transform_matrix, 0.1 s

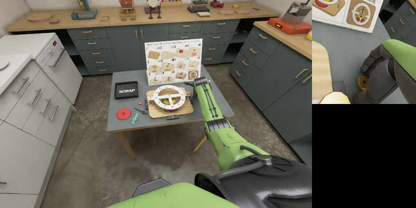R 617 -455 17, 0 0 -100, 70 -71 0, 44, tips 15 17 125, 21 76 125, 3 77 126, -13 77 122. Base. Camera 122 -21 669, 59 -17 -79, -27 -96 0
matrix: 0.714 0.700 -0.001 0.617 0.700 -0.714 -0.002 -0.455 -0.002 0.001 -1.000 0.017; gripper: 0.044; thumb: 0.015 0.017 0.125; index: 0.021 0.076 0.125; middle: 0.003 0.077 0.126; ring: -0.013 0.077 0.122
base: 0.000 0.000 0.000

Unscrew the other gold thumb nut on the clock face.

matrix: 0.726 0.688 0.008 0.616 0.688 -0.726 -0.004 -0.455 0.003 0.008 -1.000 0.035; gripper: 0.052; thumb: 0.015 0.010 0.125; index: 0.021 0.083 0.126; middle: 0.004 0.083 0.126; ring: -0.013 0.083 0.122
